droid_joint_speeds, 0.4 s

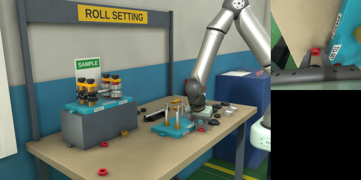R joints 71 27 19 134 -46 44 -20, 158 -300 867, -42 -6 -91, 13 -99 0, 28. Torso joints 518. Base. Camera 1135 193 1272, -72 -66 -20, -67 74 -3

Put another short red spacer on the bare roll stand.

[0.03, -0.09, 0.04, 0.01, 0.08, 0.05, -0.10, 1.00, 0.000, 0.000, 0.000, 0.000]
